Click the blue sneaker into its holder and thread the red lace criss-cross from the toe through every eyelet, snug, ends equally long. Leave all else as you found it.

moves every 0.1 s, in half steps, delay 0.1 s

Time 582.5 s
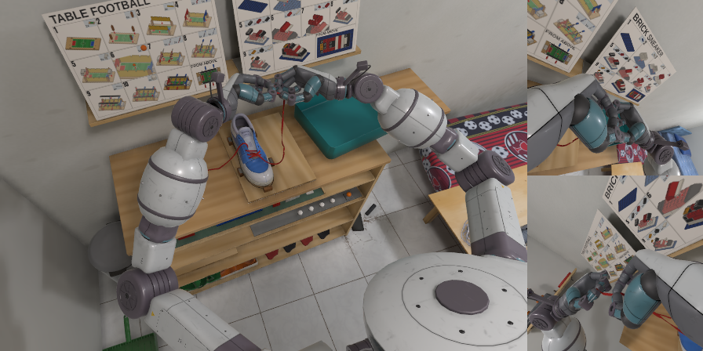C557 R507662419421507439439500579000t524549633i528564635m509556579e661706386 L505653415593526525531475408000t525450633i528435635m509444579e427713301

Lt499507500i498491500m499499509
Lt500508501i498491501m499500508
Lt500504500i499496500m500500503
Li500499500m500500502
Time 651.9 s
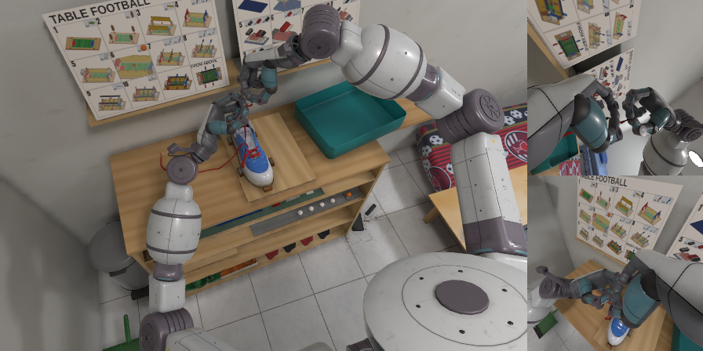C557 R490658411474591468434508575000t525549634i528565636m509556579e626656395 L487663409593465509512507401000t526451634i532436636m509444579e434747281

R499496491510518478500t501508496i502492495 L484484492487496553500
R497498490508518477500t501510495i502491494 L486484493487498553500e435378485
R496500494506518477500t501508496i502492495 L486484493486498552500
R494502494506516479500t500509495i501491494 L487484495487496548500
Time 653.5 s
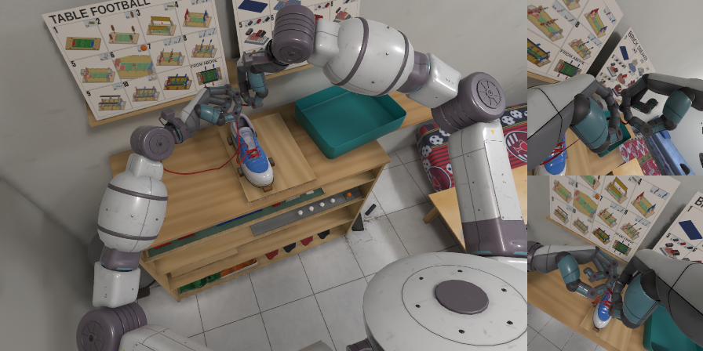C557 R489657408491597479453515587000t525549634i528565636m509556578e615640391 L483661408597520513513500401000t526451633i532436636m509444579e413709277

hold
hold
hold
hold
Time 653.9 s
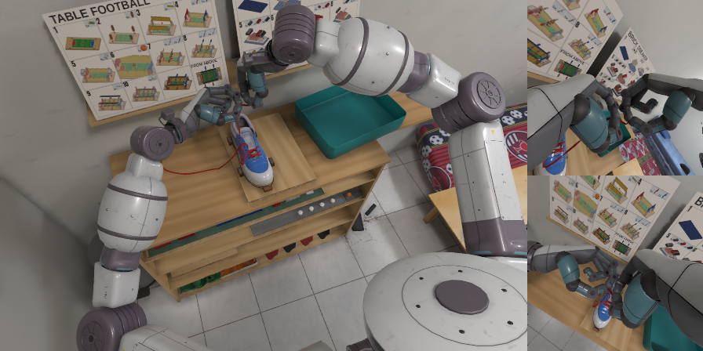C557 R489657408491597479453515587000t525549634i528565636m509556578e615640391 L483661408597520513513500401000t526451633i532436636m509444579e413709277

hold
hold
hold
hold
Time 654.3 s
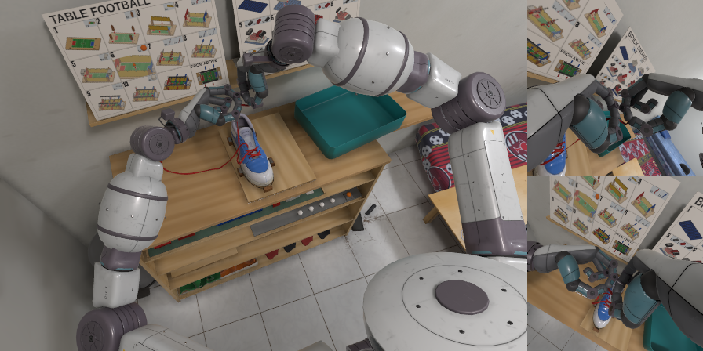C557 R489657408491597479453515587000t525549634i528565636m509556578e615640391 L483661408597520513513500401000t526451633i532436636m509444579e413709277

hold
hold
hold
hold
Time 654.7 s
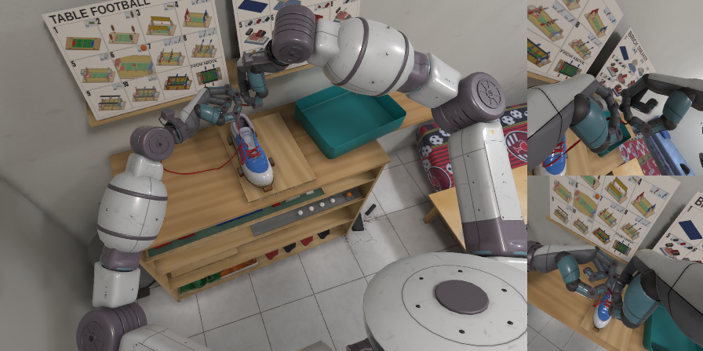C557 R489657408491597479453515587000t525549634i528565636m509556578e615640391 L483661408597520513513500401000t526451633i532436636m509444579e413709277

hold
hold
Rt500504497i501496497m500500502
Rt500500498i500502498m500499507
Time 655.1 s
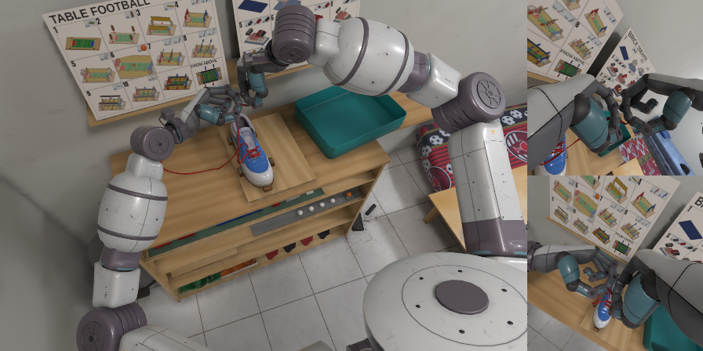C557 R489657408491597479453515587000t525549634i528565636m509556578e615640391 L483661408597520513513500401000t526451633i532436636m509444579e413709277

Rt499495499i499507499
Rt499494500i499508500m500498510
Rt500494501i499507501m500498506
Ri499503501m500500507
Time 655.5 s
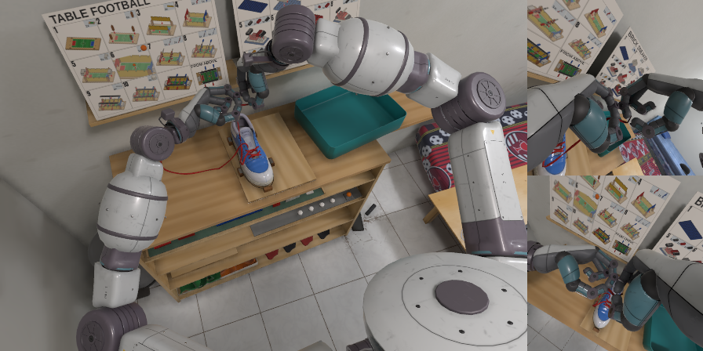C557 R489657408491597479453515587000t524544633i527572635m509553588e615640391 L483661408597520513513500401000t526451633i532436636m509444579e413709277

Rt500499500i500501500
hold
hold
hold
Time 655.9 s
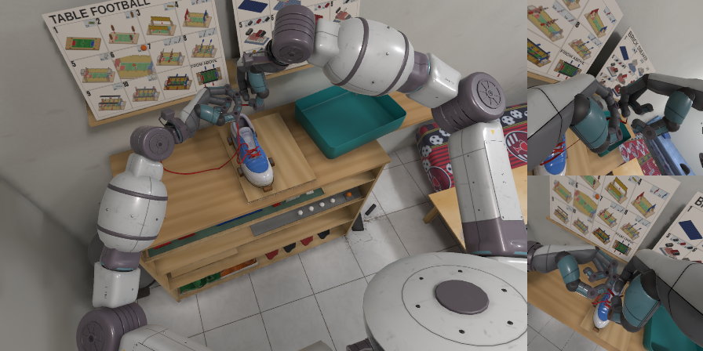C557 R489657408491597479453515587001t524543633i527574635m509554593e615640391 L483661408597520513513500401000t526451633i532436636m509444579e413709277

hold
hold
R504490501
R507476505
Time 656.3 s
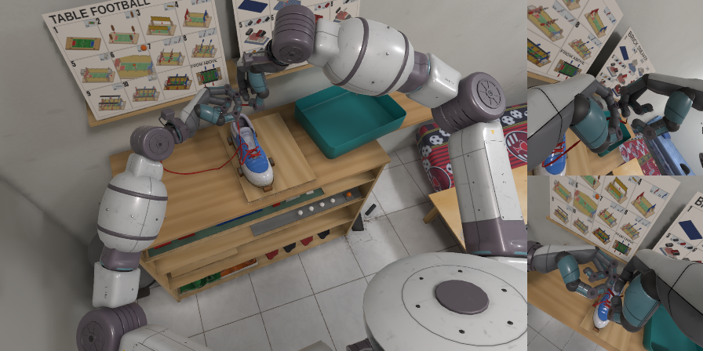C557 R489657408491597479453515587001t524543633i527574635m509554593e615640391 L483661408597520513513500401000t526451633i532436636m509444579e413709277

R515462505
R521454506
R520462505
R511480504
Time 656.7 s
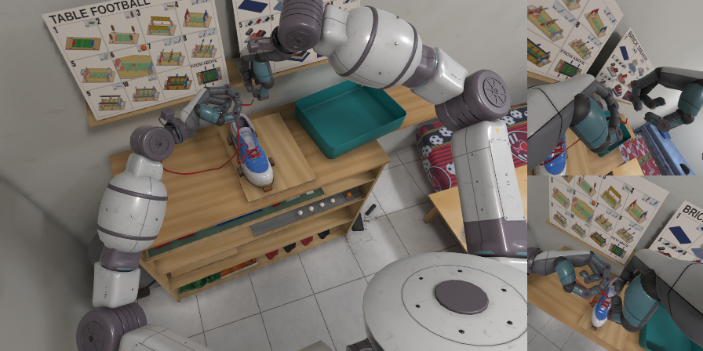C557 R493649409491597479453515587001t524543633i527574635m509554593e616637390 L483661408597520513513500401000t526451633i532436636m509444579e413709277

hold
hold
R498502499
hold
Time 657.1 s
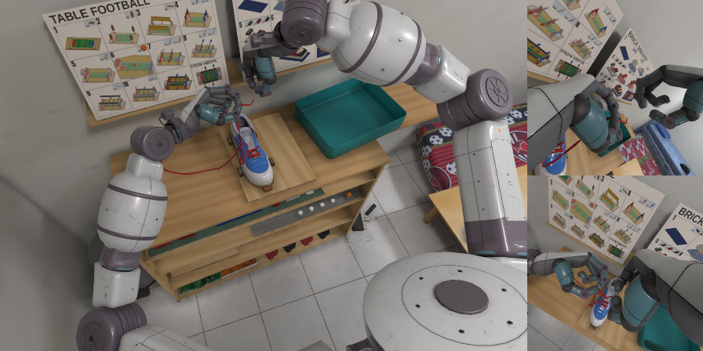C557 R493648410491597479453515587001t524543633i527574635m509554593e617636390 L483661408597520513513500401000t526451633i532436636m509444579e413709277

hold
hold
hold
hold
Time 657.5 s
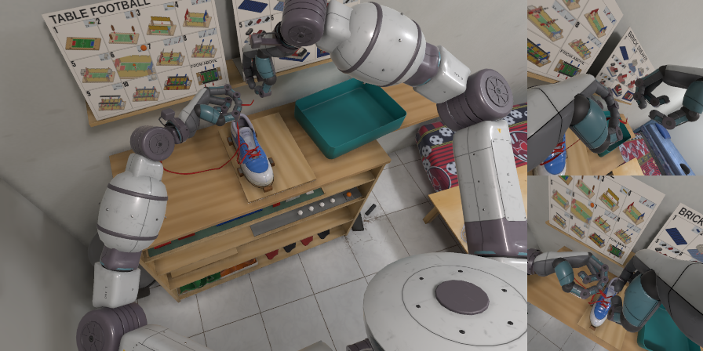C557 R493648410491597479453515587001t524543633i527574635m509554593e617636390 L483661408597520513513500401000t526451633i532436636m509444579e413709277

Lt500484491i499515490
Lt501483490i500516489
Li500517488
Lt503483490i503517488
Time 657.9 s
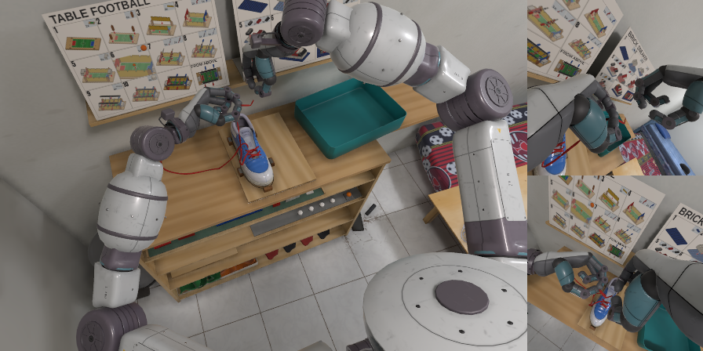C557 R493648410491597479453515587001t524543633i527574635m509554593e617636390 L483661408597520513513500401000t524451633i528436636m509444579e413709277

Lt503483490
hold
hold
hold
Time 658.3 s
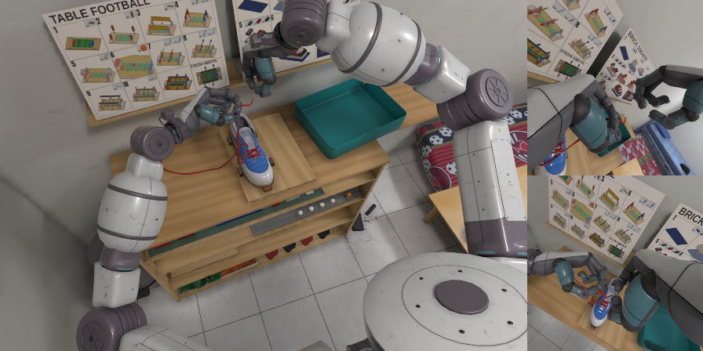C557 R493648410491597479453515587001t524543633i527574635m509554593e617636390 L483661408597520513513500401000t524451633i528436635m509444579e413709277

hold
L502500501
hold
hold
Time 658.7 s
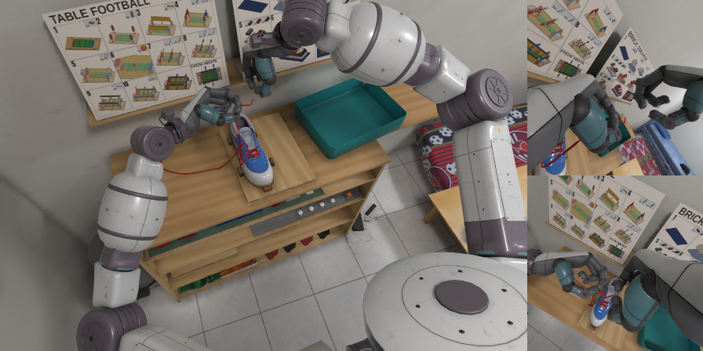C557 R493648410491597479453515587001t524543633i527574635m509554593e617636390 L484661408597520513513500401000t524451633i528436635m509444579e413709277

hold
hold
hold
R503508514478502507500t500499500i500501500e504516506
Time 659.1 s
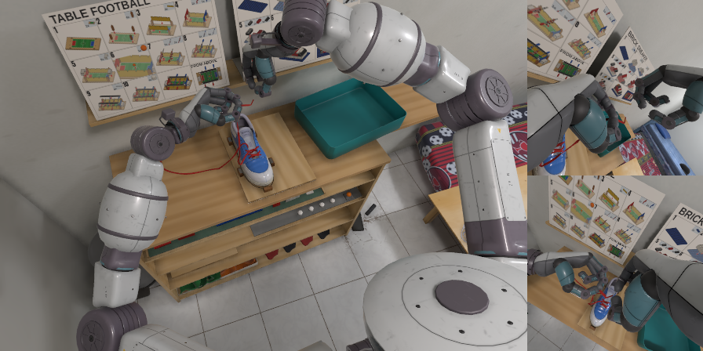C557 R493648410491597479453515587001t524543633i527574635m509554593e617636390 L484661408597520513513500401000t524451633i528436635m509444579e413709277

R505518527457506512500
R510526538448506515500
R508526537447506517500 L501502504
R507526532447506517500
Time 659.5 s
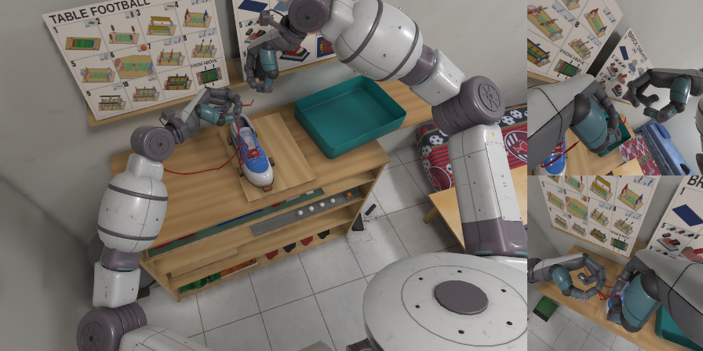C557 R494651414482586453453535581002t524542633i527575635m509554593e617643392 L484661408597521513513500401000t524451633i528436635m509444579e413709277

R505526527447508517500
R505526523447508517500
R502524518449506518500e502562511
R501524509454504515500e506554508
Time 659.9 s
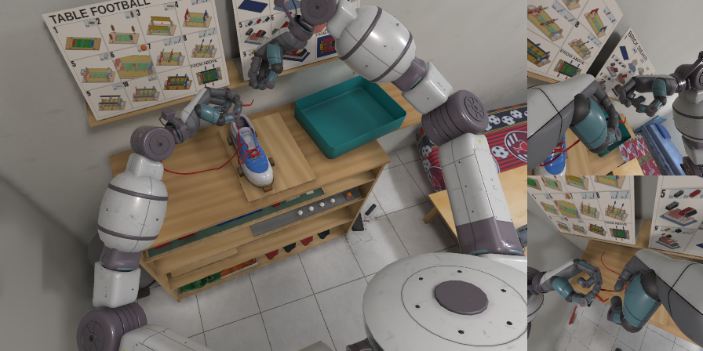C557 R494656418469560426451557566002t524542633i527575635m509554593e618657395 L483661408597521513513500401000t524451633i528436635m509444579e413709277

R498520499462504512500e504550506
R493518489464506511500e504554506
R490514481466504511500e508554503
R491518478467504509500e508556503
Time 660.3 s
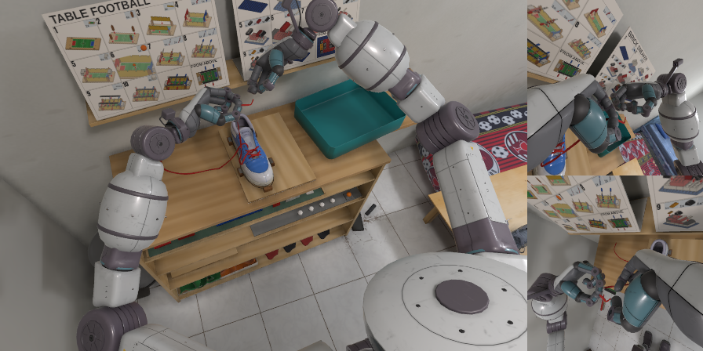C557 R493658417462534414448569550002t524542633i527575635m509554593e619668397 L484661408597520513513500401000t524451633i528436635m509444579e413709277

R492516480471504511500e512548502
R494510487481502506500
R498502495
hold
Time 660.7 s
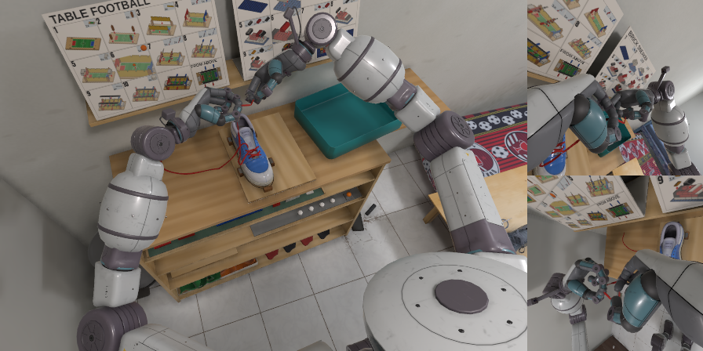C557 R492660413459516410445574539002t524542633i527575635m509554593e621678397 L484661408597521513513500401000t524451633i528436635m509444579e413709277

R501502498500500500500
hold
hold
hold
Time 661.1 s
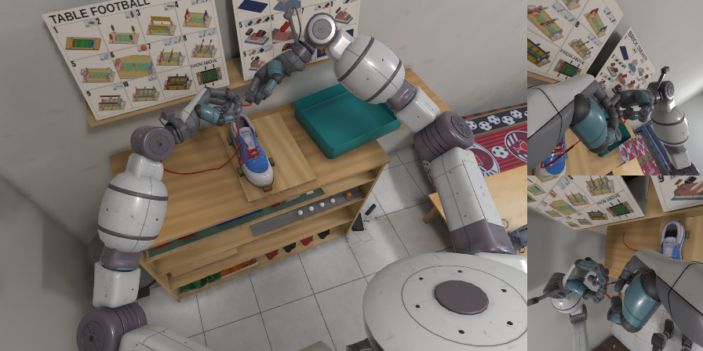C557 R492660413459516410445574539002t524542633i527575635m509554593e621678397 L484661408597520513513500401000t524451633i528436635m509444579e413709277

hold
hold
hold
hold
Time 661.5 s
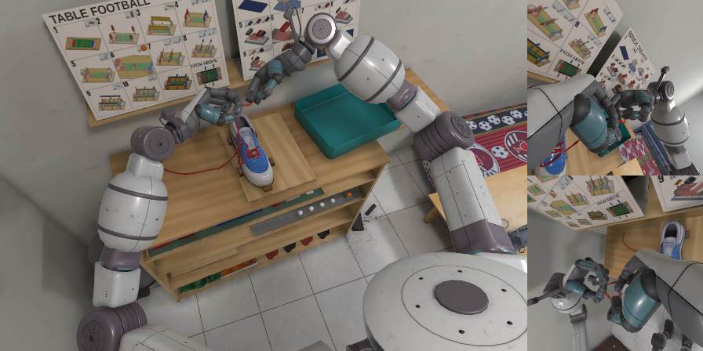C557 R492660413459516410445574539002t524542633i527575635m509554593e621678397 L483661408597520513513500401000t524451633i528436635m509444579e413709277

hold
hold
hold
hold
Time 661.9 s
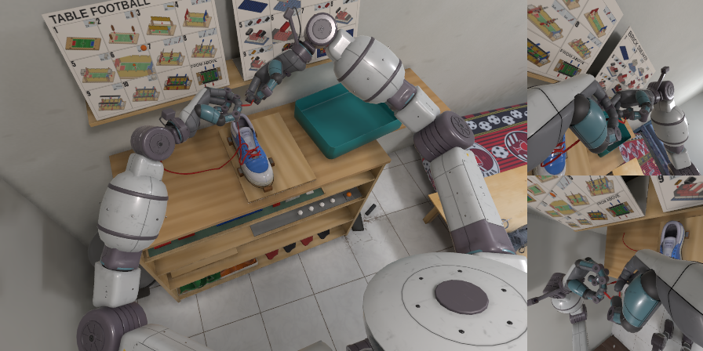C557 R492660413459516410445574539002t524542633i527575635m509554593e621678397 L484661408597520513513500401000t524451633i528436635m509444579e413709277

hold
hold
hold
hold
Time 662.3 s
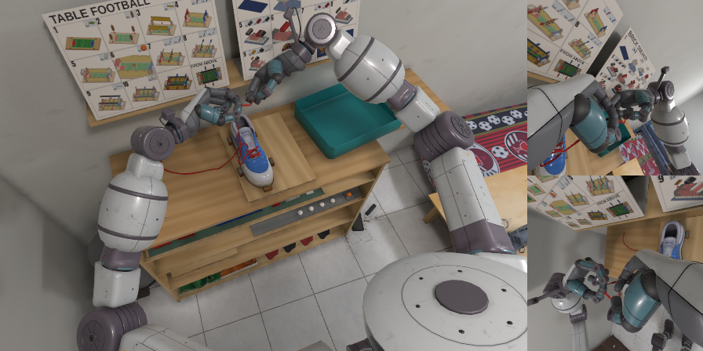C557 R492660413459516410445574539002t524542633i527575635m509554593e621678397 L484661408597520513513500401000t524451633i528436635m509444579e413709277

hold
hold
hold
R496500494
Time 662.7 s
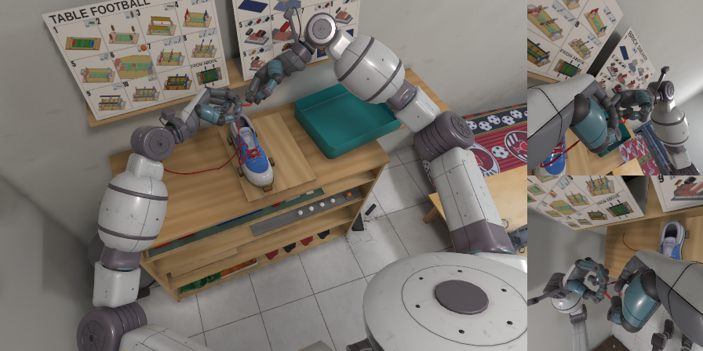C557 R492660413459516410445574539002t524542633i527575635m509554593e621678397 L484661408597520513513500401000t524451633i528436635m509444579e413709277

R494502487
R493502483
R495502485
hold
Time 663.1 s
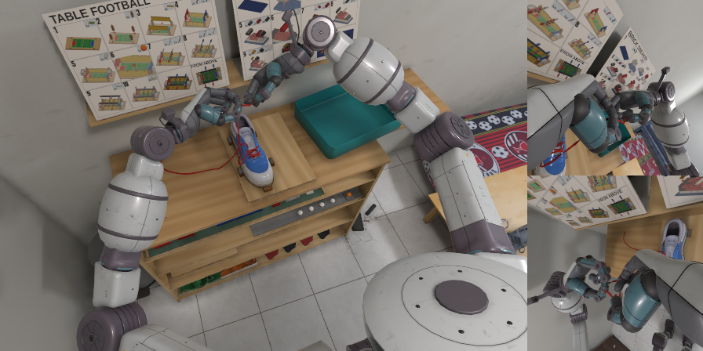C557 R491661410459516410445574539002t524542633i527575635m509554593e621678397 L483661408597520513513500401000t524451633i528436635m509444579e413709277

R499500497
hold
R500500500t500503500i500496500
Rt500505500i500495500
Ri500495500
Rt500504500i501495500
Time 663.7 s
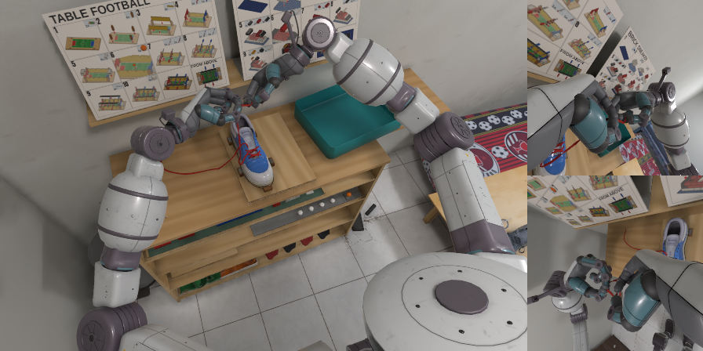C557 R490661410459516410445574539000t524544633i527572636m509554593e621679397 L484661408597520513513500401000t524451633i528436635m509444579e413709277

Rt500503500i501495500
Rt500503500i501495500
Rt500504500i501495499
Rt500504500i501495499
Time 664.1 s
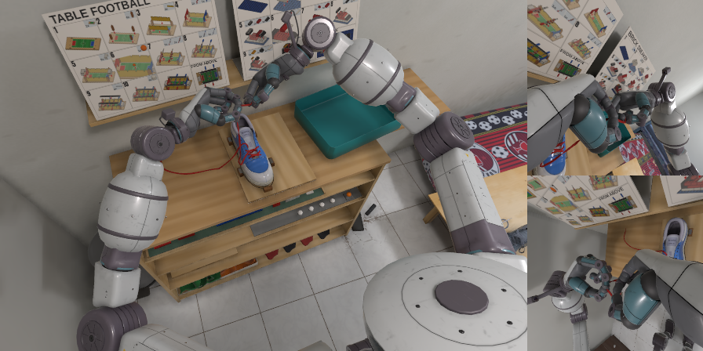C557 R490661410459516410445574539000t524548633i528567636m509554593e621679397 L484661408597520513513500401000t524451633i528436635m509444579e413709277

Rt500505499i500495498
Rt500502498i500497498
Rt500504497i500495497m500500497
Rt501506496i502493496m500499496
hold
R499500502m500500496
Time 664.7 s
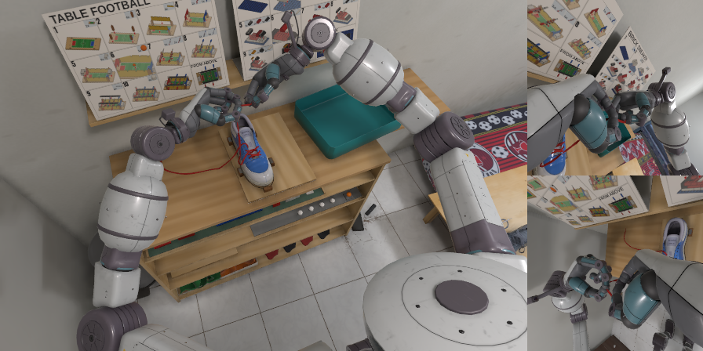C557 R490661410459516410445574539000t524549634i528565636m509554590e621679397 L484661408597520513513500401000t524451633i528436635m509444579e413709277

Rm500500496
Rm500500496
Rm500500496
Rm500500496
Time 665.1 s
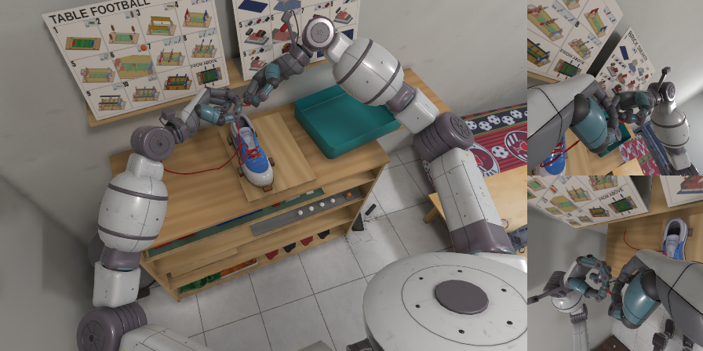C557 R490661410459516410445574539000t525549634i529565636m509553586e621679397 L484661408597520513513500401000t524451633i528436635m509444579e413709277

Rt500508497i500493496m500500496
Rt501510495i501491494m500501497
Ri501490494m500501498
Rt501510495m500501498
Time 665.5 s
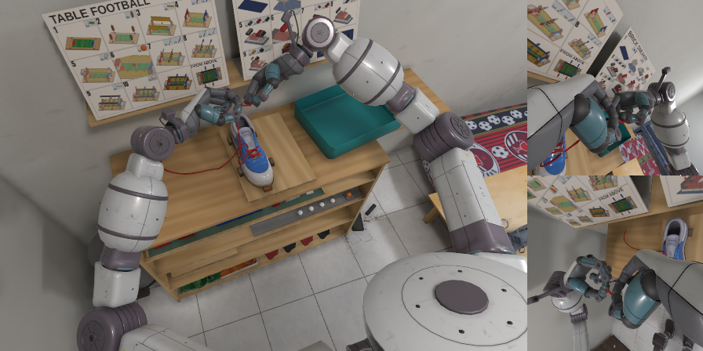C557 R490661410459516410445574539000t525549634i528565636m509554581e621679397 L484661408597520513513500401000t524451633i528436635m509444579e413709277

Rm500502498
hold
hold
R502494501516502497500t501510494 L502502501505500487500t502485491i503515490
R501490503532504494500t501511494 L506506502509498474500t502486492i503514491
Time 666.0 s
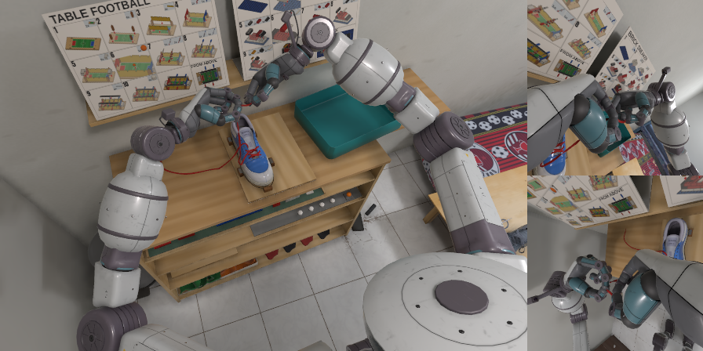C557 R490661410459517411445573540000t524549633i528565636m509556578e621679397 L484661408597520513513501401000t524451633i528436635m509444579e413709277

R500484500541504491500 L506510500511496468500t502487493i503513492
R498488499543502492500 L506506500511496468500t502488493
R498488499543500492500 L508508503512496466500t502488494i503512493e525566494
R499488502543498492500 L509508503512496466500t502489494e533572497
